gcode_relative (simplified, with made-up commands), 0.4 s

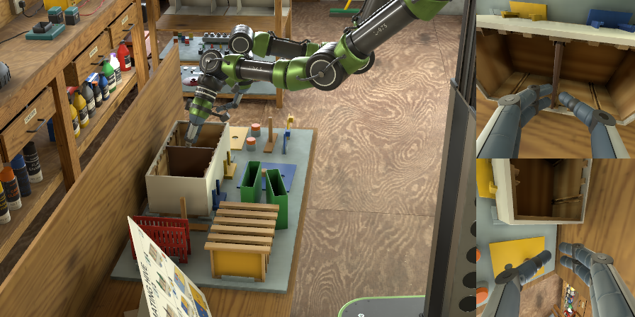R 626 -261 178, 64 -5 -77, 77 2 64, 12, tips 0 -15 145, 12 14 146, -12 14 146. L 695 -50 170, 33 -17 -93, 17 98 -12, 10, tips 0 14 145, 12 -13 146, -12 -14 146. Base. Camera 518 1688 1089, 2 -87 -49, -100 0 -4

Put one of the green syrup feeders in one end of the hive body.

T1 G91 G1 X0.0 Y0.0 Z0.0 A0.0 B0.0 C0.0 S12.0
T2 G91 G1 X-12.5 Y24.7 Z11.0 A-0.6 B-0.9 C24.1 S12.5
T2 M100 (thumb) 0.0 2.1 0.4
T2 M100 (index) 0.0 -1.1 -0.2
